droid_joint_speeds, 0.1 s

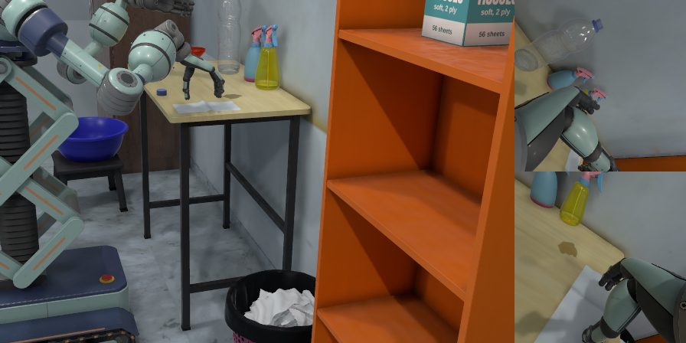R joints 47 32 -52 113 24 -89 57, 569 -121 805, 6 3 -100, 100 -2 6, 76, tips 15 1 124, 21 92 125, 4 93 125, -12 93 122. L joints 28 15 16 115 70 -78 81, 566 208 1049, 18 -98 13, -93 -12 35, 96, tips 15 12 123, 21 -106 124, 4 -106 125, -13 -107 122. Torso joints 298. Camera 83 -1925 1265, 33 88 -35, 94 -34 3

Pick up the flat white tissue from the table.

[0.02, -0.09, -0.06, -0.19, 0.05, -0.03, -0.08, 0.21, 0.000, 0.000, 0.000, 0.000, 0.000, 0.000, 0.000, 0.000, 0.000, 0.000, 0.000, 0.000, 0.00, 0.00, 0.00, -0.01, 0.00, 0.00, 0.00, 0.00, 0.000, 0.000, 0.000, 0.000, 0.000, 0.000, 0.000, 0.000, 0.000, 0.000, 0.000, 0.000, 0.000]
